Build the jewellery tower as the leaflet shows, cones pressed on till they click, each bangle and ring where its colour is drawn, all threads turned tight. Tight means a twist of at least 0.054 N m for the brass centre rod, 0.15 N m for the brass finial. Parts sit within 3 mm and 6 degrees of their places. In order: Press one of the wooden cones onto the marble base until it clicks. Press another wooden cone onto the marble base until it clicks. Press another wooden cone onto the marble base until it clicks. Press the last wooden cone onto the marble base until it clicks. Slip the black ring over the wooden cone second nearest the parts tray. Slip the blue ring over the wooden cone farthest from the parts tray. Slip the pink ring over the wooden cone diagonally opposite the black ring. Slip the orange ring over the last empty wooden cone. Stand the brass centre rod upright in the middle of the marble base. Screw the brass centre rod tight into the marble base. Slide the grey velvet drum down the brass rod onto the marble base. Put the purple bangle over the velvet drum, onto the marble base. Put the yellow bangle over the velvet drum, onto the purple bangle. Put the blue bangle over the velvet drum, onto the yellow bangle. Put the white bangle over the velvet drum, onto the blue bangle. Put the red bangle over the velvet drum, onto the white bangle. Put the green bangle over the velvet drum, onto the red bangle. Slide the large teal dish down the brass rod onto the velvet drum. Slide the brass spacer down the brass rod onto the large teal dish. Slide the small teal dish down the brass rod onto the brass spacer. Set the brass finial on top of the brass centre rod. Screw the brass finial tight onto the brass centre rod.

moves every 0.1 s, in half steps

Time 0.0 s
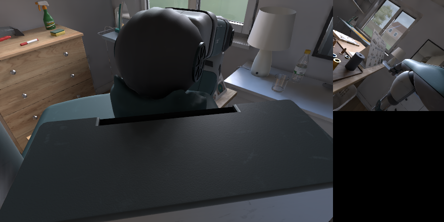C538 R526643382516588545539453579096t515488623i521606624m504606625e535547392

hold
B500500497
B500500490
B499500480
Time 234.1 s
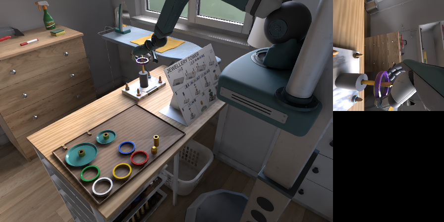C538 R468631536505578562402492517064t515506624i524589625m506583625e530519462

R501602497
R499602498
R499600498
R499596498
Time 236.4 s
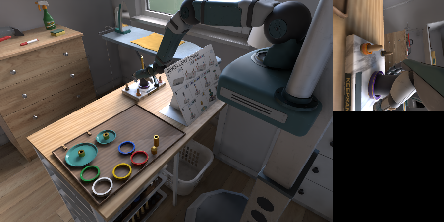C538 R468661535504578562402492517080t515499624i524594625m507594625e528548465

R500402500
R500390500500500500500
R501386502
R501384502
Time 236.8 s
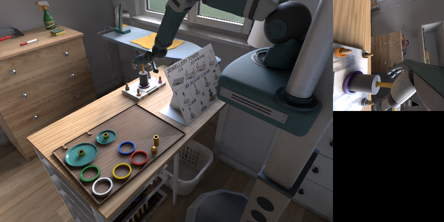C538 R467638535504578563402492517080t515499624i524594625m507594625e529528464

R501386502
R500400496
R496420483500498500500
R485450450500492500500
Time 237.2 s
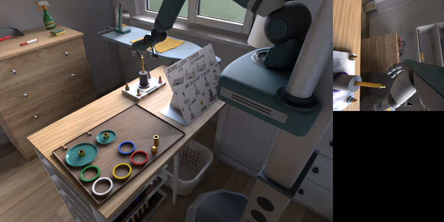C538 R467619532503578563402491515080t515499624i524594625m507594625e532510460

R475476416499486498500
R471496395499484498500
R471504388500482500500
R474510386500482500500
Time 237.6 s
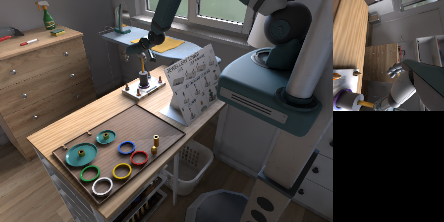C538 R461618511496578563400492503080t515499624i524594625m507594625e529503452

R476512385500480500500
R478516384502480499500
R479516383500480500500
R482518383500480500500
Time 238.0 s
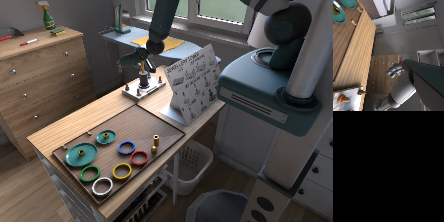C538 R457621487487577562401492489080t515499624i524594625m507594625e524500443

R485518384500480500500
R487522384500478500500
R489522383500478500500
R491524382500478500500
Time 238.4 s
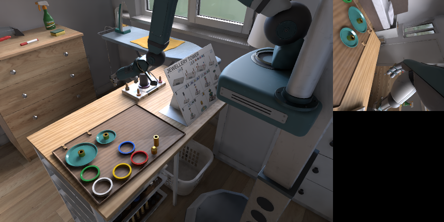C538 R454625463478577560404492474080t515499624i524594625m507594625e519501433

R492524384500478500500
R495528385500476500500
R498530382500476500500
R501530383500476500500
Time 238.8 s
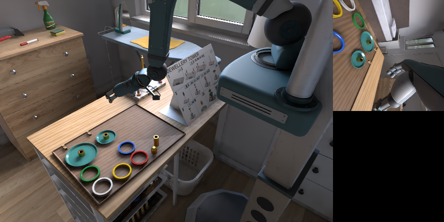C538 R454631439468577556409492459080t515499624i524594625m507594625e513504422

R502530385500476500500
R503532386500476500500
R505534385500476500500
R509538385500476500500
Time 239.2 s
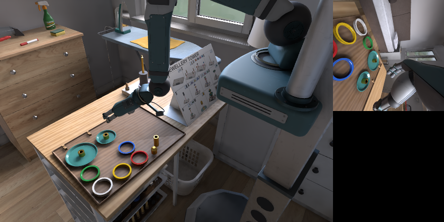C538 R454638416459576550418493444080t515499624i524594625m507594625e508509410

R510542386500476500500
R511544388500476500500
R515548390500476500500
R517554394500476500500
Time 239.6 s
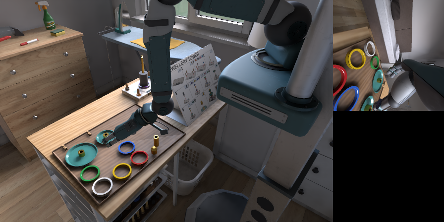C538 R457648394451576542429493430080t515499624i524594625m507594625e505517396

R518562403500478500500
R516564421500482500500
R514560444498488501500
R507546467498492501500
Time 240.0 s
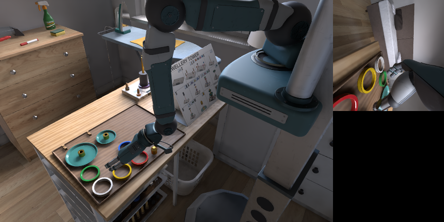C538 R460660380446576537437493423080t515499624i524594625m507594625e503530386

R504530483
hold
hold
R502500499
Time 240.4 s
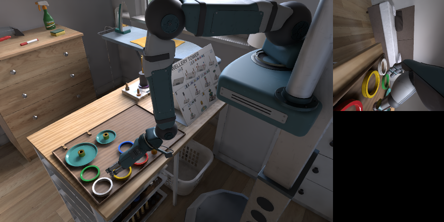C538 R460663379446576536438493422080t515499624i524594625m507594625e503534384

hold
R500502500m500499500
R500510500t500504500i499497500m500497500
R503522501t500502500i500498500m500498500
R503534501t500504500i500497500m500498500
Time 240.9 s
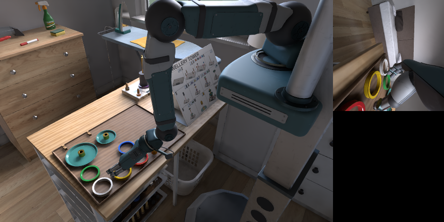C538 R460665379446576536438493422076t515501624i524592625m506592625e503536384

R500536500t500501500i500499500m500500501
R500530500t500499500
R500518500t500499500i500501500m500501500
R500508500
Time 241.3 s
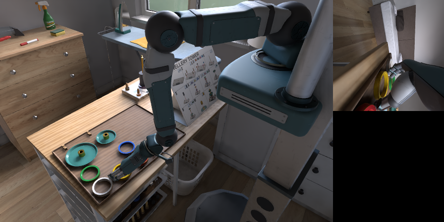C538 R460671379446576536438493422075t515502624i524592625m506592626e503542384

hold
hold
hold
Rt500504500i500494500m500495500
hold
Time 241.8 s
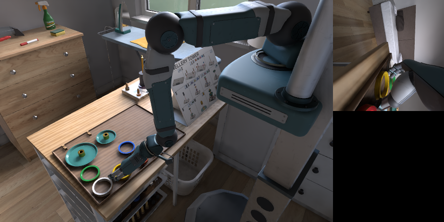C538 R460672379446576536438493422071t515503624i524589625m506590625e503543384

Rt500505500i500495500m500495500
Rt500501500i500499500m500499500
Rt500505500i500497500m500499500
Rt500509500i499495500m500497500
Rt500511500i499494500
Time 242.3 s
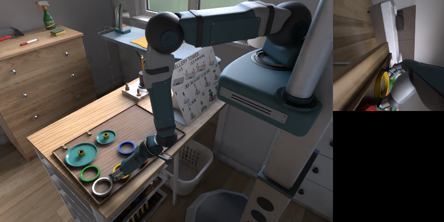C538 R460672379446576536438493422067t515505624i524588625m506586625e503543384

Rt501509500
R500490500t501511500i499491500m500496499
R501470502i499490500
R500446512500502500500m500497500
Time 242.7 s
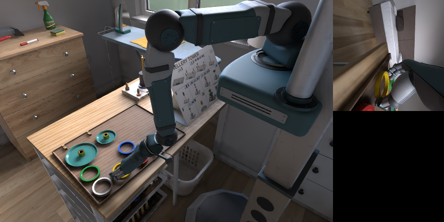C538 R460669379446576536438493422064t515507624i524588625m506583625e503540384

R501424528500506500500
R503414548500510500500
R502416570500516500500t501510500i500492500
R502426584500520500500t501509500m500499500
